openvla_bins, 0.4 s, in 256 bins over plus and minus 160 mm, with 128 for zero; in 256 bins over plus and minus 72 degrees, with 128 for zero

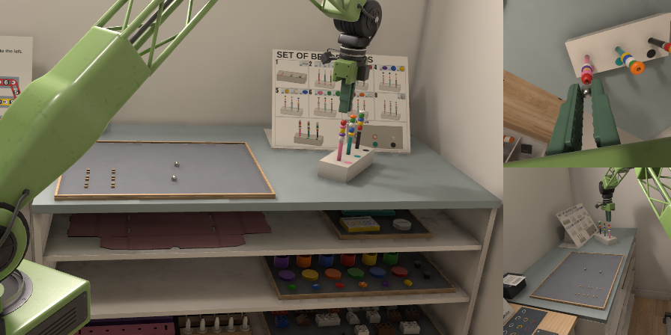R 236 -138 1571, -8 93 35, 51 -27 82, 12. Base. Camera 579, 8 -93 -35

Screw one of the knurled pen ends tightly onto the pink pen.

129 136 131 128 128 128 24 128 128 128
